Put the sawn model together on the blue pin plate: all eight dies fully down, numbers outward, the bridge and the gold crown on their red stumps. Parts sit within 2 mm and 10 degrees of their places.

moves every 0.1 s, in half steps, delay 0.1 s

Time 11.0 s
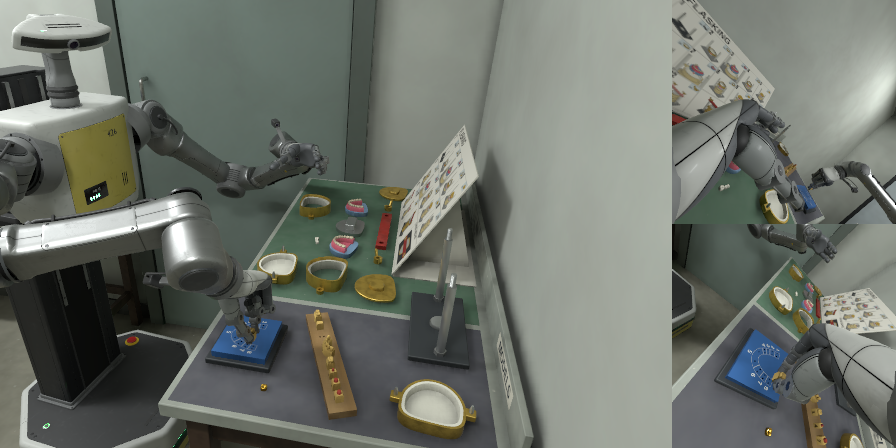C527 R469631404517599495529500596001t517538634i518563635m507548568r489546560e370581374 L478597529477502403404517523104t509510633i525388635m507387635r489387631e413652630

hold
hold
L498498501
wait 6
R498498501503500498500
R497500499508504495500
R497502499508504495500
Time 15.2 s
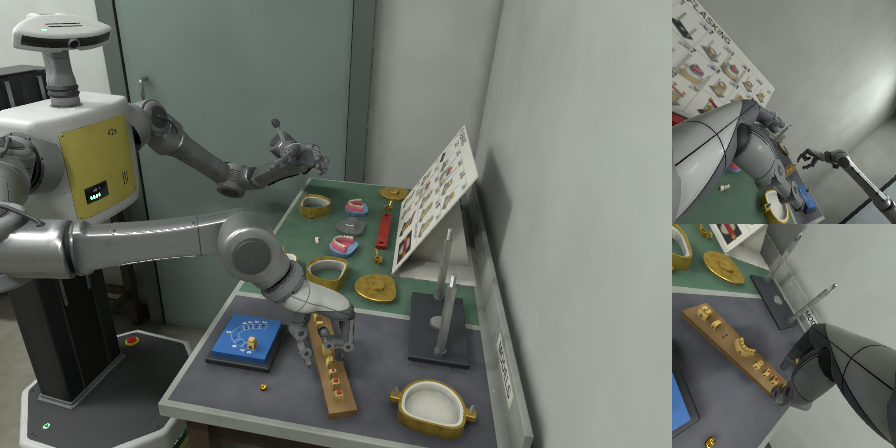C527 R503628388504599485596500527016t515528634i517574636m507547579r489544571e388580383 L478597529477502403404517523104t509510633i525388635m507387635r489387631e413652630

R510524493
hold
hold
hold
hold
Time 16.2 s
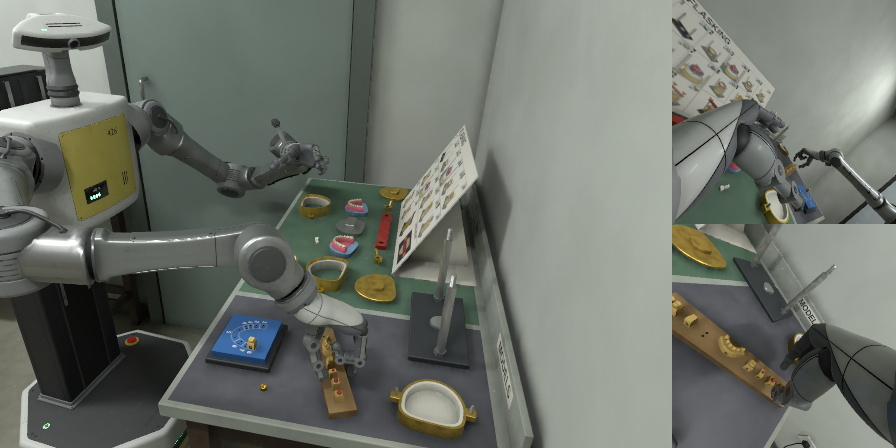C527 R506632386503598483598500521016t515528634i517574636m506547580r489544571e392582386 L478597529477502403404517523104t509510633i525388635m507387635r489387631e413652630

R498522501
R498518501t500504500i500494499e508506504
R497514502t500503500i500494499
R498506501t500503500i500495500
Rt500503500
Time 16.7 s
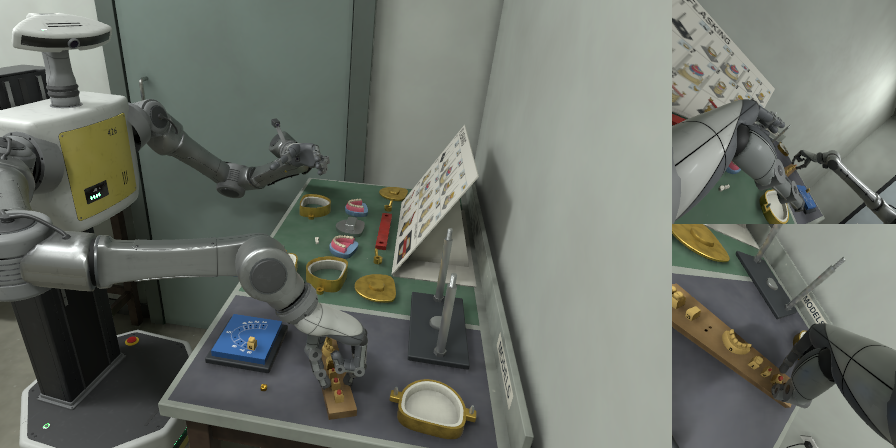C527 R506637386503598483598500521008t516532634i517567635m506547580r489544571e392584386 L478597529477502403404517523104t509510633i525388635m507387635r489387631e413652630

Rt500504500i500496500
Rt501504500i501495500
Rt501504500i501495500
Rt500502499i500498499
Rt501506498i501494497m500500498r500500499
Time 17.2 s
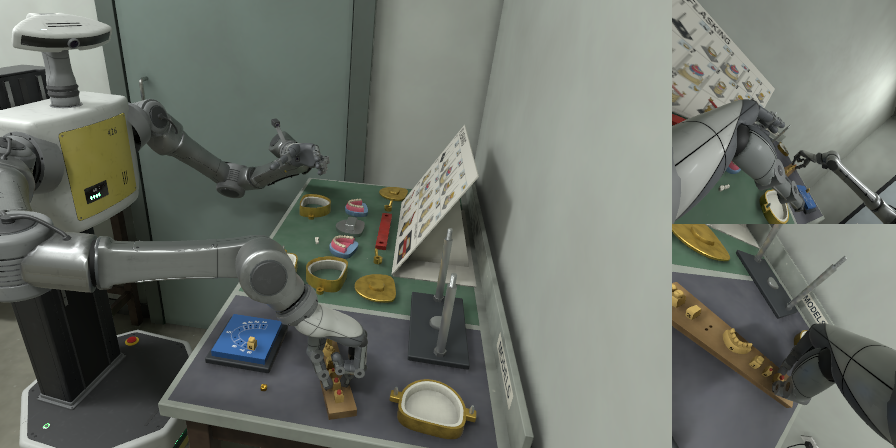C527 R506638386503598483598500521002t516536635i517562636m506547580r489544571e392584386 L478597529477502403404517523104t509510633i525388635m507387635r489387631e413652630

Rt501510497i502490496m501500496r500500497
Rt501511497
R496496501t501511497i501490497m500500497r500500497
R496480501t501511497m500500497r500500497
R495460503t501510497m500500497r500500497
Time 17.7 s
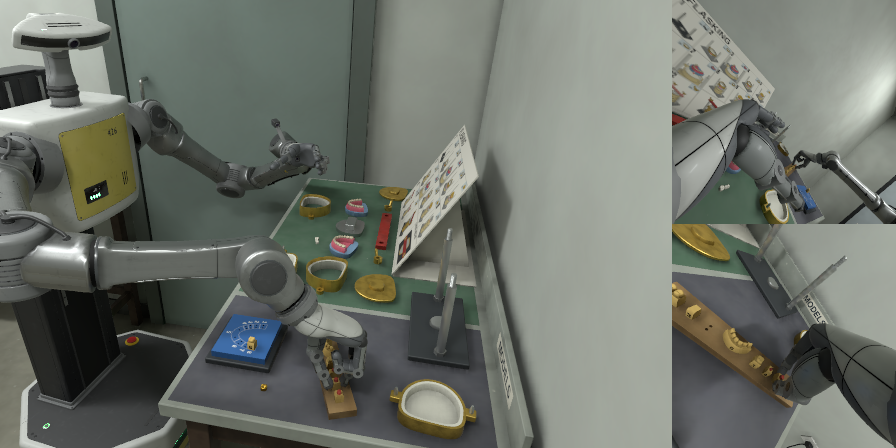C527 R506638386503598483598500521001t516537634i518561635m507547576r489544568e392584386 L478597529477502403404517523104t509510633i525388635m507387635r489387631e413652630

R485442510500498500500t501510497m500500497r500500497
R468436516500492500500t501511497m500500497r500501497
R444454525500468500500
R425480535500444500500t501510497m500500497r500501497
R409496540503434501500e440492467
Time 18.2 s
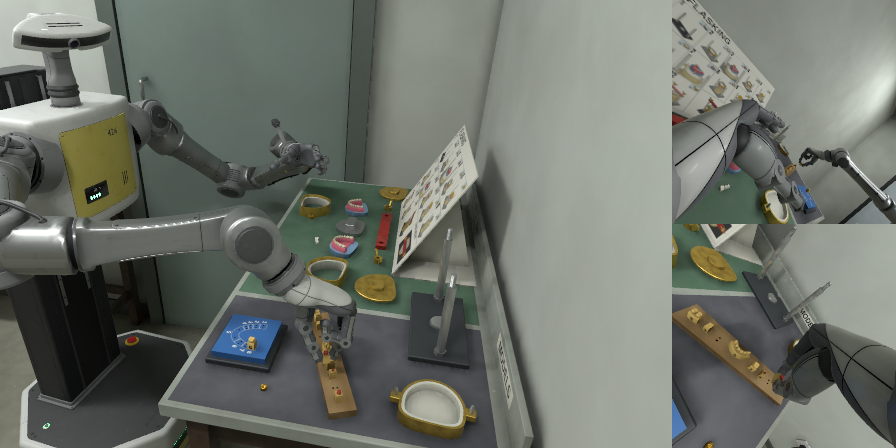C527 R500625389505598483595500531001t516537634i517561635m507547572r489545563e386578382 L478597529477502403404517523104t509510633i525388635m507387635r489387631e413652630

R399498547503432501500t501510497m500500497r500501498e437492470
R394498550501430502500e443496475
R398500548501432502500e449500481
R412504541502440503500t501510497m500501499r500501499
R429514534502452503500
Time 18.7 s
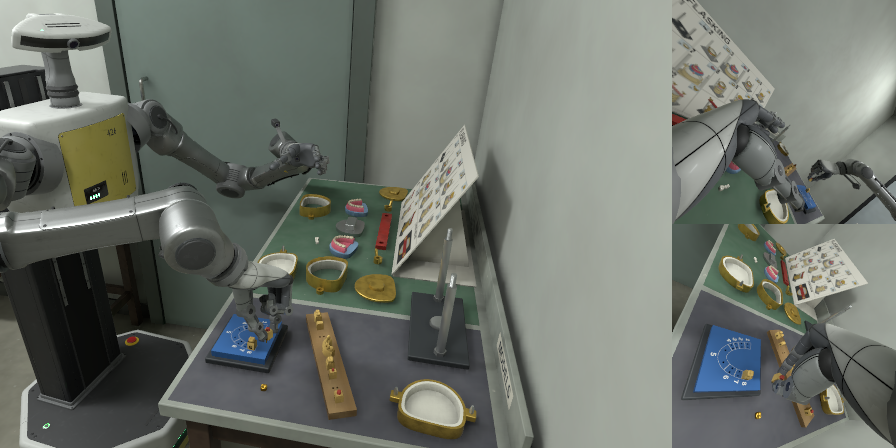C527 R472625402516598489556500583001t516537634i517561635m507547569r489546561e366576373 L478597529477502403404517523104t509510633i525388635m507387635r489387631e413652630

R457526521502472503500
R481534510
R493524504
R498508501
hold
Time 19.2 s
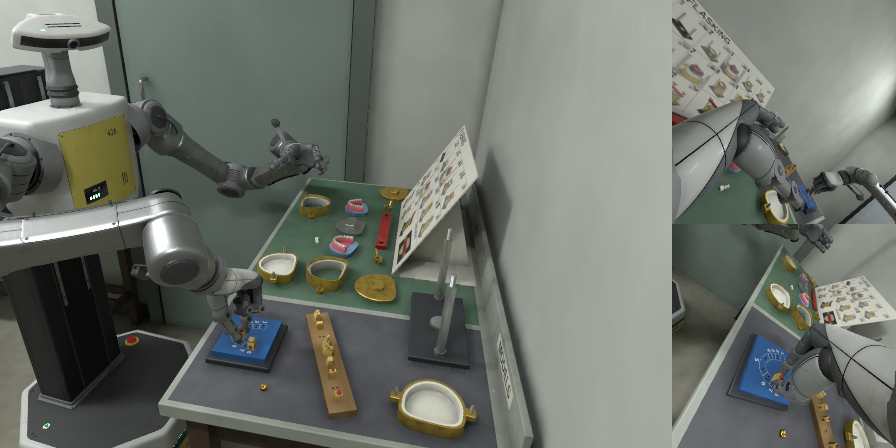C527 R465631406516598493541500591001t516537634i517561635m507548568r489547560e363578372 L478597528477502403404517523104t509510633i525388635m507387635r489387631e413652630

hold
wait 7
R501498502502500499500
R504498499502502496500
R506500498502504496500
R504502499
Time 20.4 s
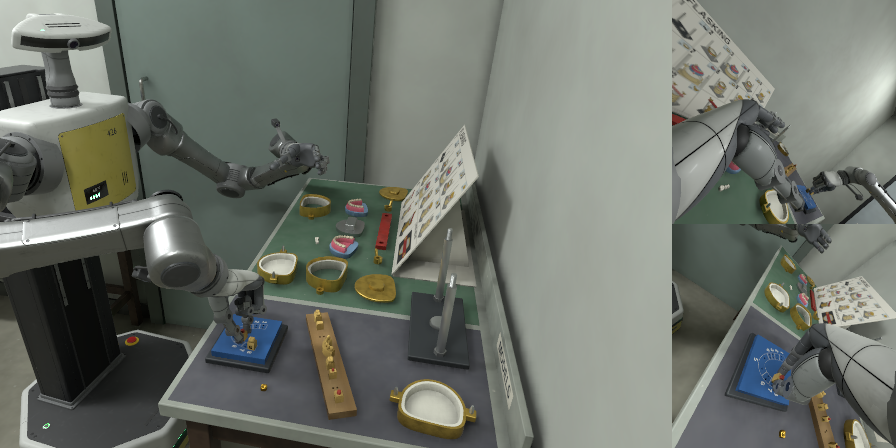C527 R466631406517598494541499591001t516537634i517561635m507548568r489547560e364579372 L478597529477502403404517523104t509510633i525388635m507387635r489387631e413652630

R503502501
R500502500
R498504501
R498508501
R498508501
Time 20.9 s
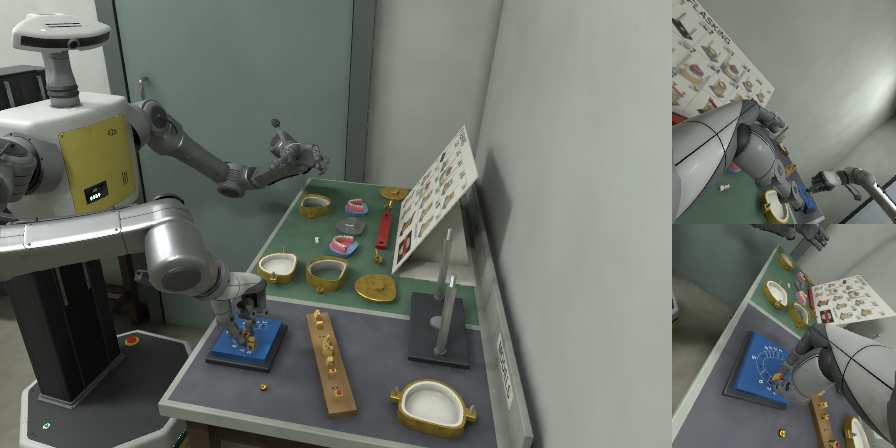C527 R467632406517598494542498591001t516537634i517561635m507548568r489547560e364580372 L478597528477502403404517523104t509510633i525388635m507387635r489387631e413652630

R498508501
R498508501
hold
hold
R498498501501500497500t501509498i502491497
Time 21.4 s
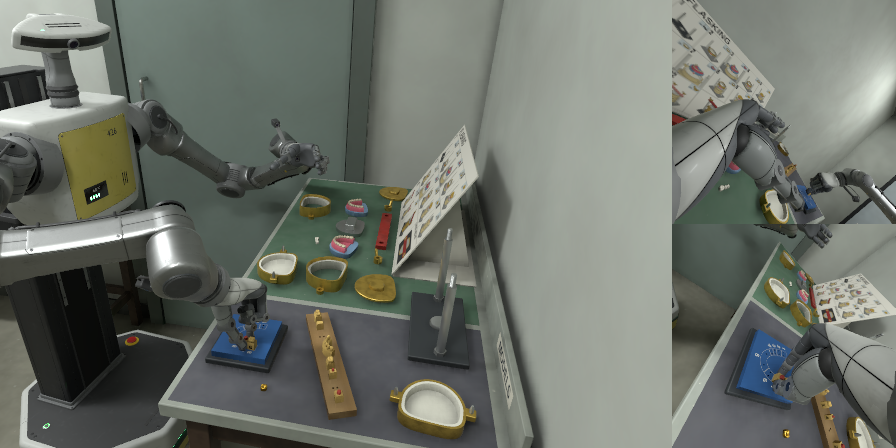C527 R467635406517598494542498591001t516537634i517561635m507548568r489547560e364581372 L478597528477502403404517523104t509510633i525388635m507387635r489387631e413652630

Rt500504499i500496499
R497498502499500498500t500499500i500501500
hold
Rt500499500i500501500
Ri500501500
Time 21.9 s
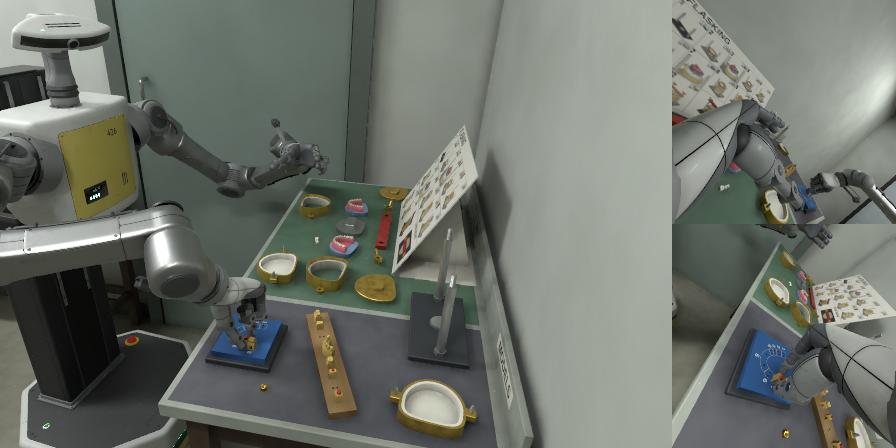C527 R467635406519598494542498591004t516535634i517563636m507548568r489547560e363581372 L478597528477502403404517523104t509510633i525388635m507387635r489387631e413652630

Rt500498500i500502500
Rt499496500i499504500
hold
Rt500498500i499504500m500498503r500498504
R498494501t500501500m500497505r500497507
R502474503t500498500i500505500m500499508r500498508
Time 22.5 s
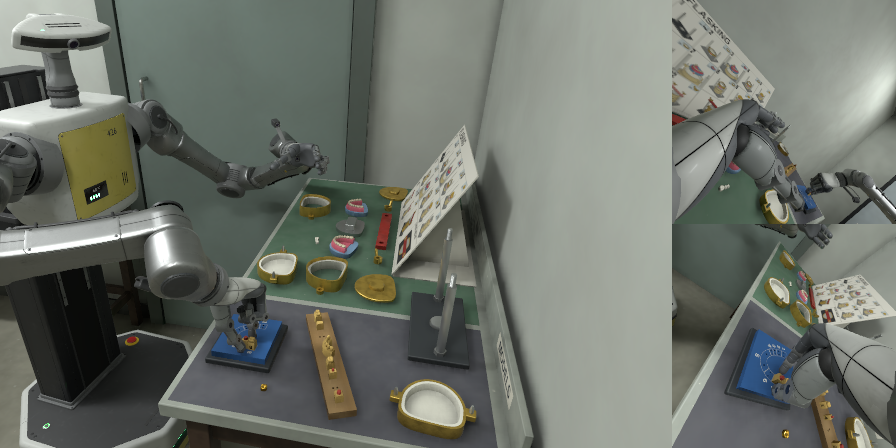C527 R467635406519598494542498591010t515531634i517567636m507548569r489546560e363581372 L478597528477502403404517523104t509510633i525388635m507387635r489387631e413652630

R511454510500504500500t500496500i500506500m500500505r500499506e513478506
R528460525500524500500m500500504r500500505
R547476539499544503500m500500502
R563490549499560503500m500500502
R576496558500568500500m500500502
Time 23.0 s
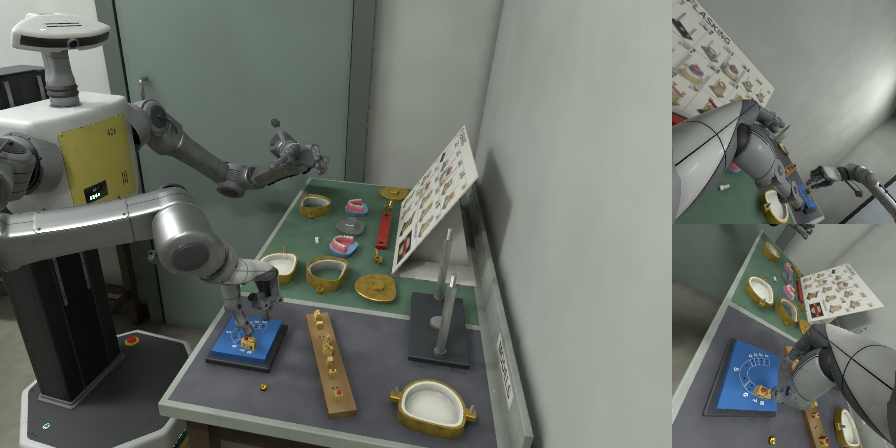C527 R474627411515598490561499579015t515528634i517574636m507546577r489544571e370576374 L478597529477502403404517523104t509510633i525388635m507387635r489387631e413652630

R579498563500570500500m499500502
R577498562499568498500m499501502
R568500553499564498500
R557506544499556498500
R536520529499534498500m500500501
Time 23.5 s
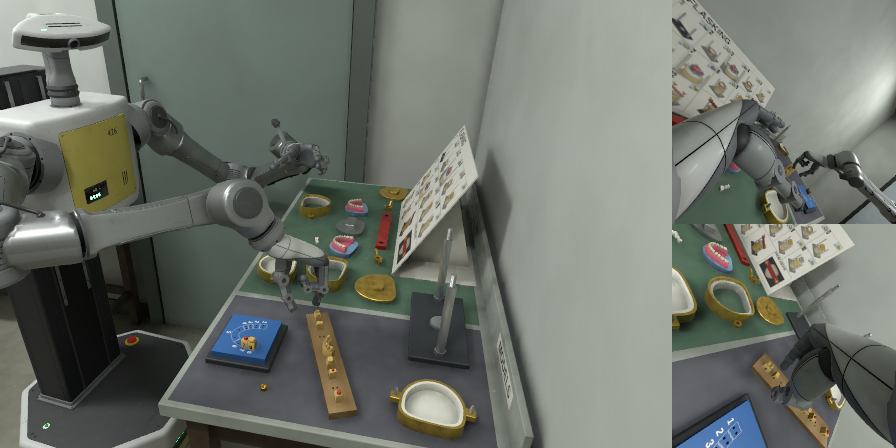C527 R494628426504599484595501530016t515528634i517574636m506547579r489544571e391580385 L478597529477502403404517523104t509510633i525388635m507387635r489387631e413652630

R517530515m500500501
R505522504
hold
hold
hold
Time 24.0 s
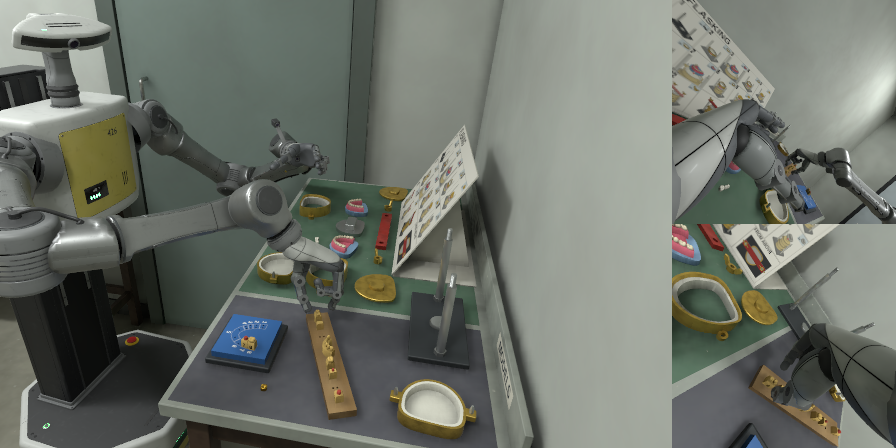C527 R498632428503598483598500520016t515528634i517574636m506547580r489544571e394583387 L478597529477502403404517523104t509510633i525388635m507387635r489387631e413652630

hold
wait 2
R497508502t501504500i500496500
R496518501t501505500i500494500
R496522501500498500500t501505500
R497518499t501504500i500494500
